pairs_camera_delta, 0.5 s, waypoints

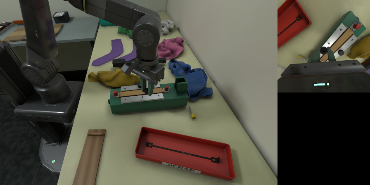R 33 -9 571, 4 70 71, -75 -45 49, 23. Base. Camera 529, -4 -71 -71

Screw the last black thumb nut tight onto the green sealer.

position x=-20 y=+7 z=+23 rotation rx=-0.8 ry=-14.8 rz=-14.8 grip=-23 | base forward=+0 left=+0 turn_left=+0.0
